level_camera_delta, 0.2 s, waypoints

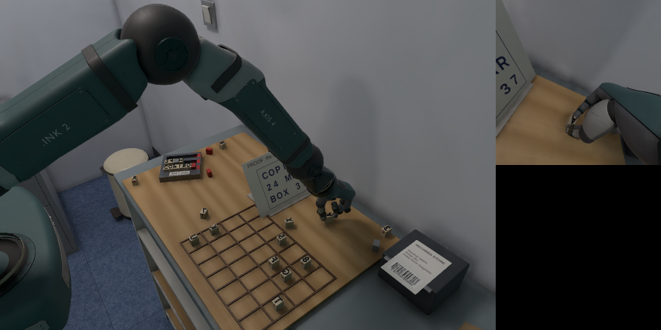R 164 617 637, -12 99 10, 95 8 30, 8, tips 15 29 124, 15 62 125, 7 43 72. Base. Camera 655, -4 58 81, 100 6 0

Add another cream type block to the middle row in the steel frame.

R500500499495490498497t500502499i500498499m500500500 B500500500
